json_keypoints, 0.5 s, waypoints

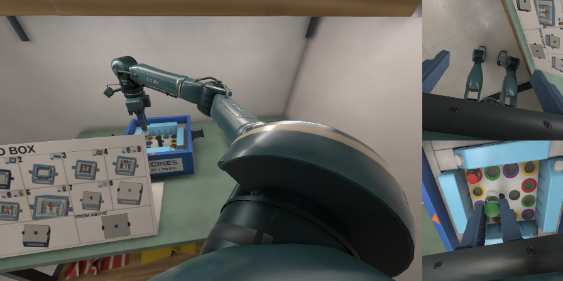R 569 -388 981, -1 -1 -100, 71 -71 0, 19. L 470 103 1190, 0 0 -100, 0 -100 0, 110. Base. Head -59 38. Camera 74 -74 1309, 41 -68 -61, -86 -51 0
{"right": {"points": [570.7, -386.8, 1101.2, 555.3, -373.8, 981.3, 583.0, -401.5, 981.2]}, "left": {"points": [469.5, 103.1, 1309.8, 469.6, 38.2, 1189.7, 469.6, 168.2, 1189.8]}, "base": [0.0, 0.0, 0.000], "head": [-1.031, 0.660]}

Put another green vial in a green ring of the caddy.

{"right": {"points": [584.2, -375.1, 1046.4, 572.1, -364.7, 926.4, 594.9, -387.5, 926.4]}, "left": {"points": [469.4, 102.9, 1309.4, 469.4, 37.9, 1189.4, 469.4, 167.9, 1189.3]}, "base": [0.0, 0.1, 0.000]}
